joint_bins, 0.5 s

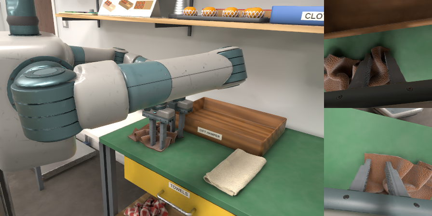R joints 94 -1 -111 100 91 -69 76, 477 118 16, 0 0 -100, -42 91 0, 36. L joints 81 35 -92 101 81 -84 -92, 601 169 16, 0 0 -100, 37 -93 0, 33. Torso joints 641. Base. Camera 41 -682 529, 46 81 -36, 87 -48 3

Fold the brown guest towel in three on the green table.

129 128 129 129 129 127 128 70 128 128 128 128 128 128 128 71 128 128 128 128
